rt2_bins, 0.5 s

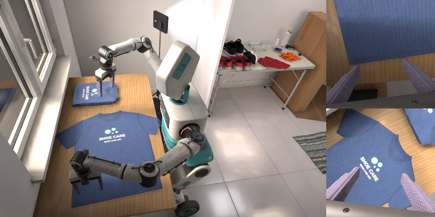R 462 -222 1112, 13 -7 -99, -65 -76 -3, 99. L 589 283 883, 0 0 -100, -100 -1 0, 99. Base. Camera 402 874 1951, -20 -71 -68, -97 23 5

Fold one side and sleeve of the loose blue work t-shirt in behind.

0 163 101 54 134 134 78 83 131 128 108 128 128 128 83 128 128 128
